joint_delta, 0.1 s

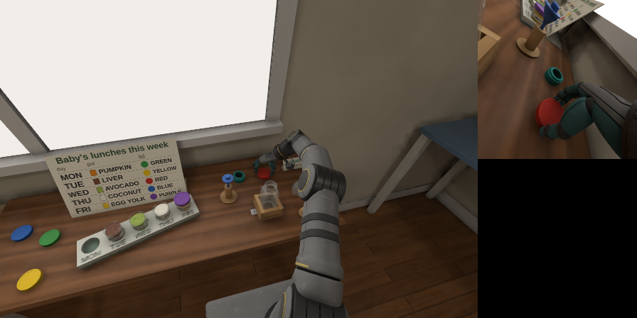R joints 30 67 16 50 25 63 -96, 604 -116 28, 0 0 -100, 49 87 0, 50, tips 13 9 105, 21 71 105, 5 71 105. Torso joints 501. Base. Camera 21 138 698, 71 -17 -69, -24 -97 0

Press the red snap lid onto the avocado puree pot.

R476434506541499505539485t504544485i497476496m500477494 B500500500
